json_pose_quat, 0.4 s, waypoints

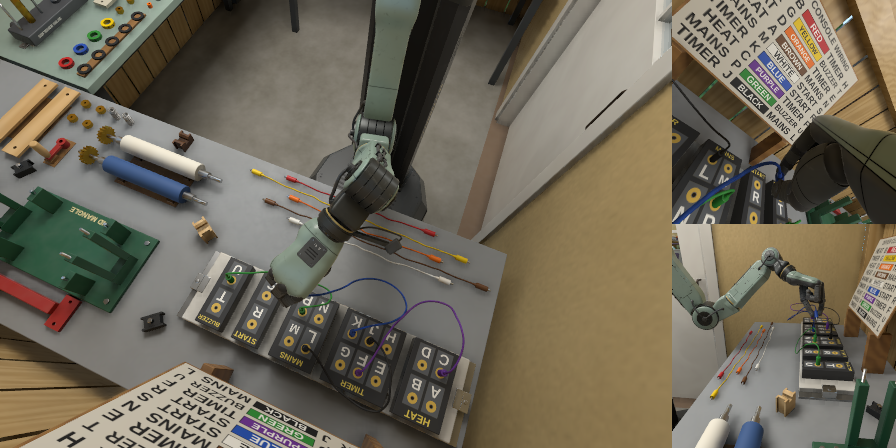R 696 110 195, 27 -28 -92, 95 -9 30, 0, tips 18 42 149, 22 69 151, 8 54 75, -14 51 67. Base. Camera 789 249 852, -36 -19 -91, -50 86 2
{"arm": {"position": [0.696, 0.110, 0.195], "rotation": [0.195, 0.740, 0.644, 0.010], "gripper": 0.000, "thumb": [0.018, 0.042, 0.149], "index": [0.022, 0.069, 0.151], "middle": [0.008, 0.054, 0.075], "ring": [-0.014, 0.051, 0.067]}, "base": [0.000, 0.000, 0.000]}

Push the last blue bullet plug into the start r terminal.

{"arm": {"position": [0.737, 0.079, 0.196], "rotation": [0.059, 0.751, 0.652, 0.081], "thumb": [0.021, 0.060, 0.144], "index": [0.025, 0.052, 0.145], "middle": [0.008, 0.054, 0.076], "ring": [-0.014, 0.052, 0.067]}}
